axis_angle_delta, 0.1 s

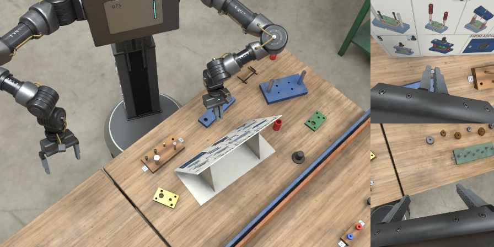R 560 -391 272, 40 -11 -91, 35 -90 26, 110. L 454 260 117, 42 4 -91, 9 -100 0, 8. Base. Camera 1265 -147 1679, -46 14 -88, 28 96 1

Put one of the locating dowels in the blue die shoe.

right position: 0.0 0.0 0.0
left position: -0.6 5.5 0.3; rotation: 0.00 0.00 1.00 6.9; gripper: 0.0
base: 0.0 0.0 0.0
